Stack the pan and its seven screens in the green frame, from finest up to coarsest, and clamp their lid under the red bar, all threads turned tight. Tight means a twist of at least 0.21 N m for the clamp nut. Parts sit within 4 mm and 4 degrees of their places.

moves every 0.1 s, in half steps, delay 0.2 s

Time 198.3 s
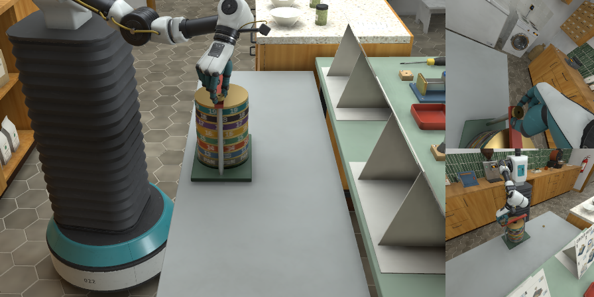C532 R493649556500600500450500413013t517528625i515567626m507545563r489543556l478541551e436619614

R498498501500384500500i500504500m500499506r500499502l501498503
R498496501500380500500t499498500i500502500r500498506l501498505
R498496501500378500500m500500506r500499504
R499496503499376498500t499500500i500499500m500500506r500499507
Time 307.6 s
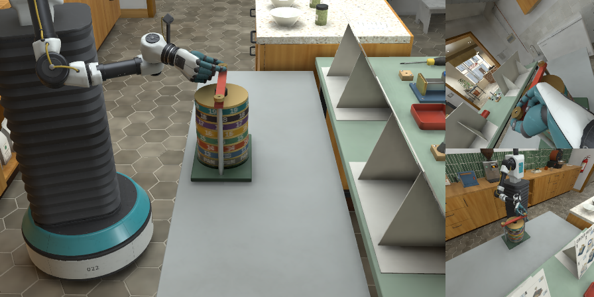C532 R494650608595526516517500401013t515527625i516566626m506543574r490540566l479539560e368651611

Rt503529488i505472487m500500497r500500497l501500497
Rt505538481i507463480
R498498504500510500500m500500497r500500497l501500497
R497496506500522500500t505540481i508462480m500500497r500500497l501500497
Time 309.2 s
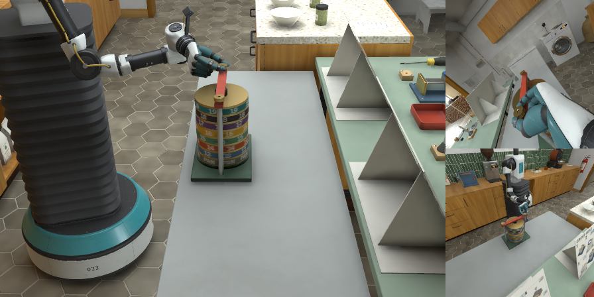C532 R496650608590526465464500407008t515531623i516563625m506545563r490542557l479540552e385658639

R485496510500520500500
hold
hold
hold
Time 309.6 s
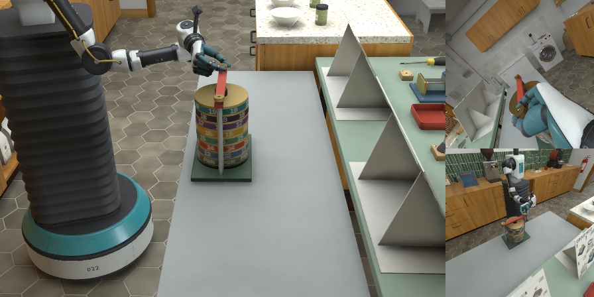C532 R496650608584526452450500413006t516532623i516562625m506545562r490542556l478541551e392656646

R483496510498502502500t502519493i503480492
R483496508494498503500t499500500i500499500
R482496506496484502500t500498500i500502500
R482496502498468500500t500496500i500503500
R488496497502458500500t499491499i500508499m500499503r500499502l500499501
R493496493502456500500t499489500i500510499m500499506r500497503l501497503
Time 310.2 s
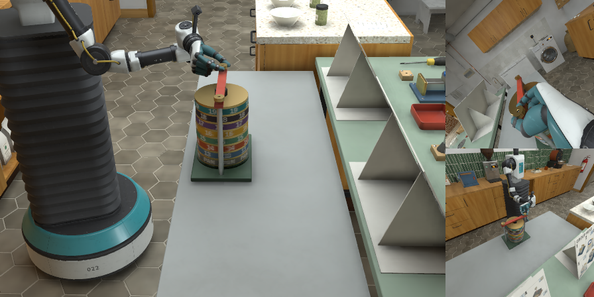C532 R495650608585527454453497412012t516529624i516566626m506545562r490542556l478541551e390657645

R499496492502456500500r500499506l501499505
R499498492502456500500t500500501i500499501m500500506r500499504l501499504
R497496494502456498500t500504501m500500506r500500503
R495496494502456498500m500499505r500500502l500500502
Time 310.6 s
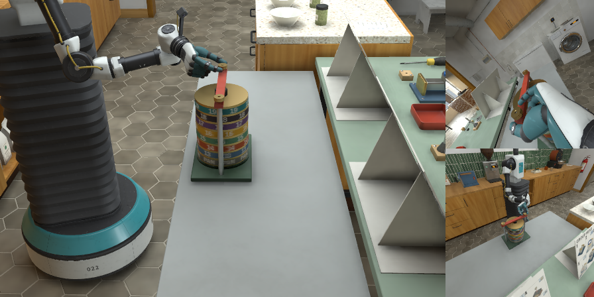C532 R494650608594527479479498402027t515518624i515576625m506544568r490540560l479539554e379659633

R498496496500460500500t500502500r500500502l500500502
R498496496500466500500r500500502
R498496500500480500500r500500502l500500502
Rr500500502
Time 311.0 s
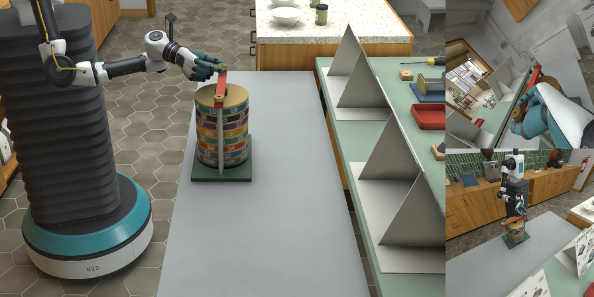C532 R494650608596526508508499400021t515522625i516572626m506543574r490540563l479539557e370654616

hold
hold
hold
R500496500
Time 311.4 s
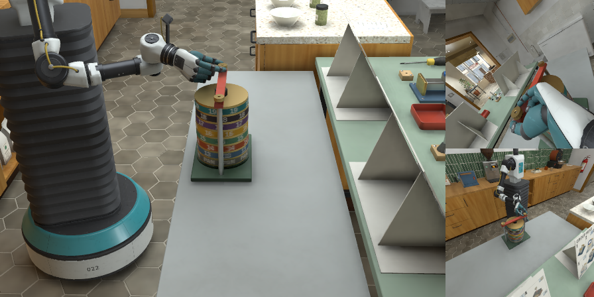C532 R494650608595526516517499401021t515522624i516572626m506543574r490540566l478539559e367651610

R500496500502500500500t500506500i499492499
Rt500512500i500486500
Rt500512500
Rt501506498i501493498
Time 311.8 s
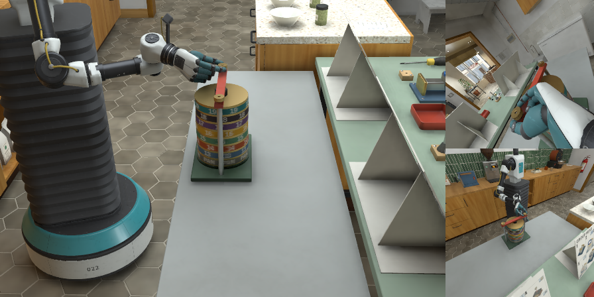C532 R494650608595526516517500401019t515523624i515570626m506543574r490540566l478539559e368651610

Rt502521492i504479490m500500498r500501498l501501498
Rt504534485i507467483m500500497r500500497
R500496504500502500500t504536483i506466482m500500497r500500497l501501497
R498496504500510500500t504538482i507465481m500500497r500500497
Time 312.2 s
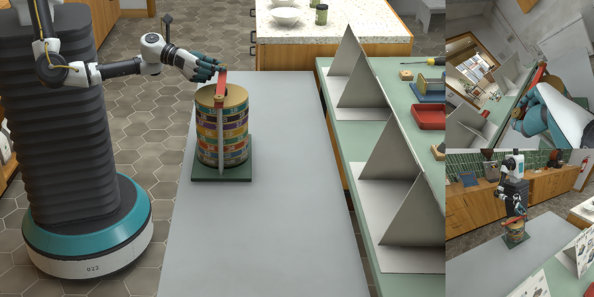C532 R494650608595526516517500401011t515528624i515564625m507543573r490541565l479539558e368651610

R499496506498522500500i507464481m500500497r500500497l500500498
R499496508498528500500t505537482m500500497r500500497l500500498
R499496508500530500500m500500497r500500497l500500498
R499496506500530500500
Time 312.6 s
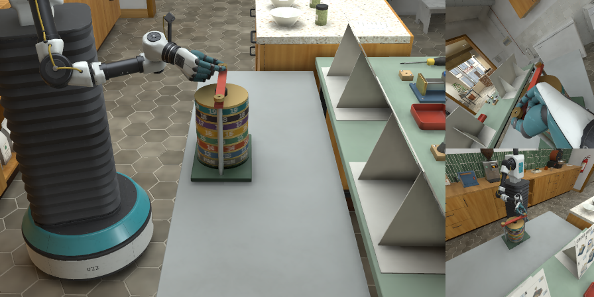C532 R494650608596526508508500400010t515529624i516564625m507543569r490540561l479540555e369653615

R499496506500532500500t506535484i507463480m500500497r500501497l500501498
R499498506500532500500
R501498506500532500500
R501498506498532500500m500501498r499501499l500501498
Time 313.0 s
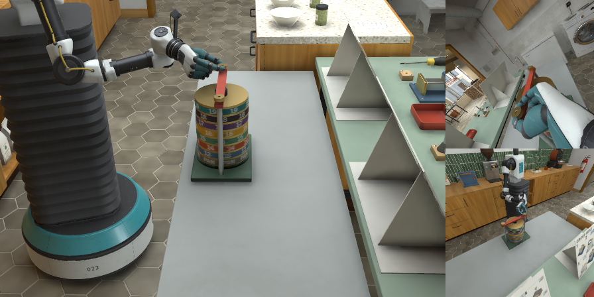C532 R494650608596527491491500400010t514530623i516565626m507544566r490541558l479540553e375658626

R501498506498532500500
R501498506500532500500
R507498505500532500500t507535484m500501499r500502499
R509498505500532500500
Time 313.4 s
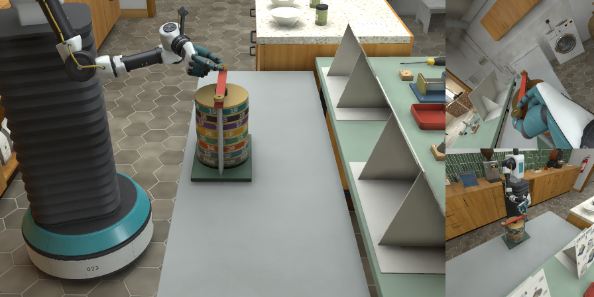C532 R493650609592527472471500404010t514530623i515565625m507544563r490542557l478542551e382659637

R508498503500530500500
R508498501500520500500
hold
Rt505530487i506470486
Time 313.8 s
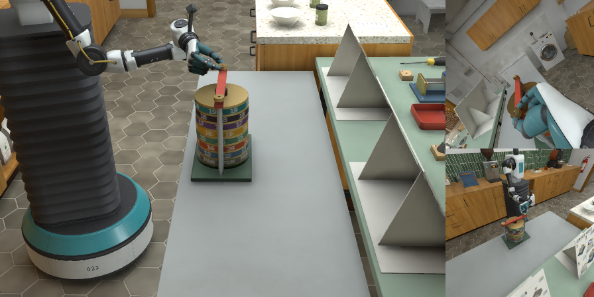C532 R493650609584527453451500413008t513531623i515563624m507545562r490543556l478542551e389657645

Rt504525490i505475489m500500501r500499501l500500501
Rt504520493i504480492m500499502
Rt502511497i502489497m500500501
Rt500501500i500499500m500500499r500501499l500500499
Rt500498500i499501500
Rt501497500i500503500
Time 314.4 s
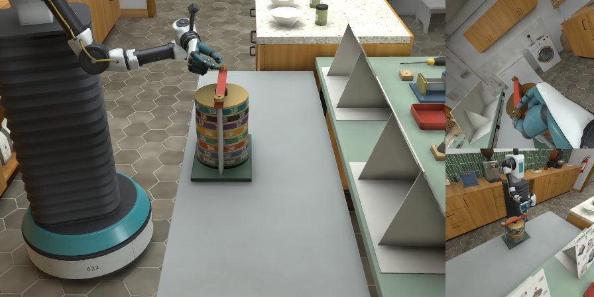C532 R493650609583527451449500414009t513530623i516563624m507545564r490543557l478542551e391657647

Rt501491500i500509500m500500502r500499502l501499502
Rt502490501i500510500m500499507r500499504l501498503
Ri500507500m500499509r500496505l500499504
Rt501497501m499499507r500498506l500499503
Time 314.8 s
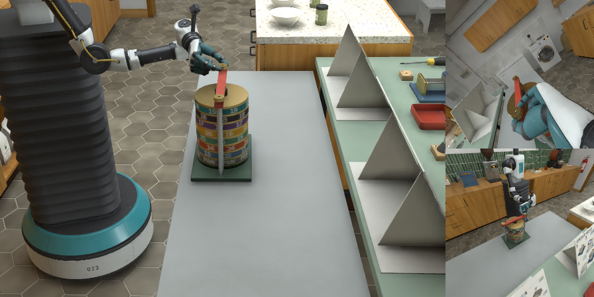C532 R494650609583527451449500414017t514525623i515568625m507545563r490543556l478542551e392656647

Rm499500505r500500504l501499505
Rt500501500r500501503
Rm500500502r500500502l501499504
Rr500500502l500500502
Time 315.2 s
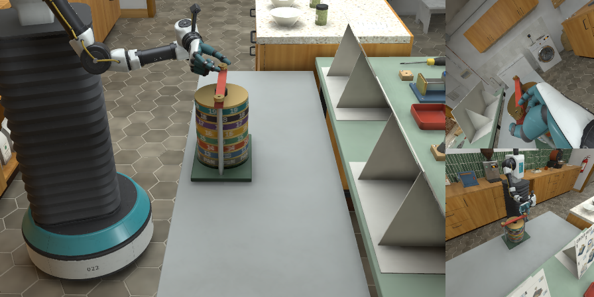C532 R494650609583527451449500414027t515518624i515575625m506543572r490540563l478540556e392656647

Rr500500502
Rr500500501
hold
R496496502
R494496503
hold
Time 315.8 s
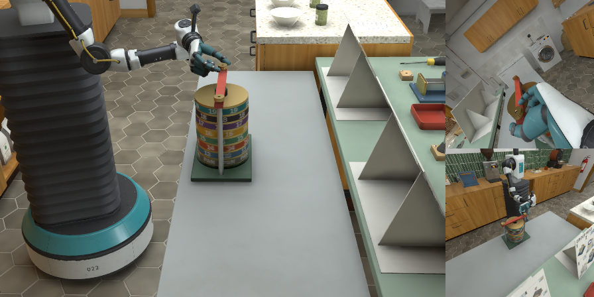C532 R494650609583527451449500414026t515518624i515575625m506543574r490541566l479539560e392656647

hold
hold
R487470507
R471444509
R441440498
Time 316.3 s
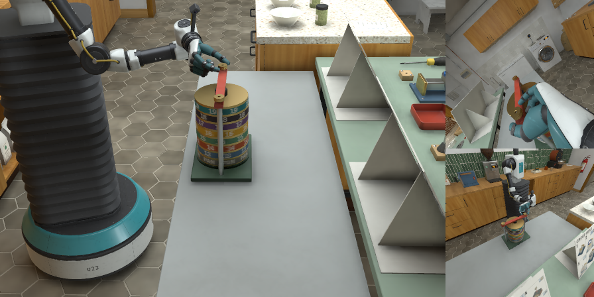C532 R494650609583527451449500414026t515518624i515575625m506543574r490541566l479539560e391657647

R418456482
R401472469
R394476464
R390480460
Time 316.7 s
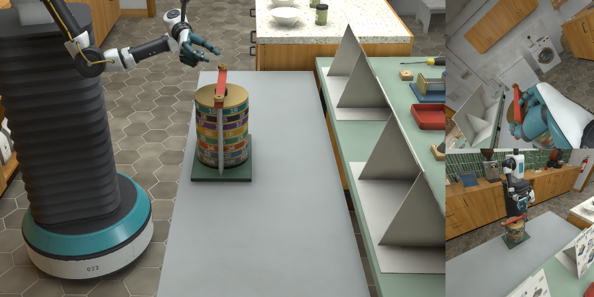C532 R484641608583527451450500414026t515518624i515575625m506543574r490541566l479539560e386659643

R394482462
R413484468
R436488478
R465492489
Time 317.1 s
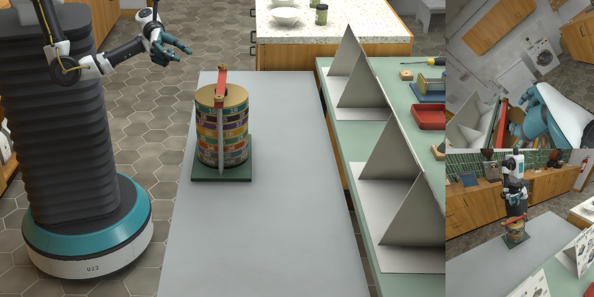C532 R463638601583527452450500413026t515518624i515575625m506543574r490541566l479539560e369659627

hold
hold
hold
hold
